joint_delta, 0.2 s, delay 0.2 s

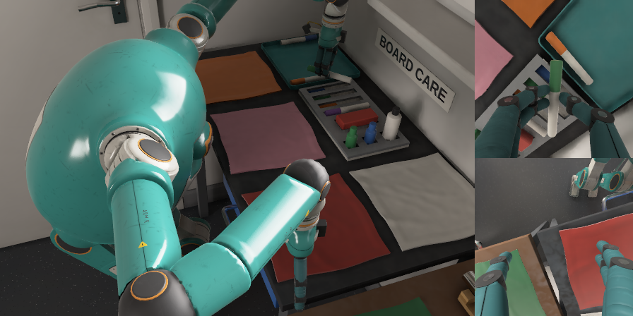R joints 88 102 -49 135 104 -86 -40, 370 -300 870, -1 0 -100, -13 99 0, 126, tips 0 -75 146, 12 74 147, -12 74 147. L joints 93 97 -57 107 -78 91 99, 475 384 881, -1 -1 -100, 44 90 -1, 13, tips 0 16 145, 12 -14 147, -12 -14 146. Torso joints 354. Base. Camera 306 -811 1622, -6 73 -68, 100 7 -1

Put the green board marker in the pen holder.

L508474501492488509682487t500487495i500511496m500510496 B500500500
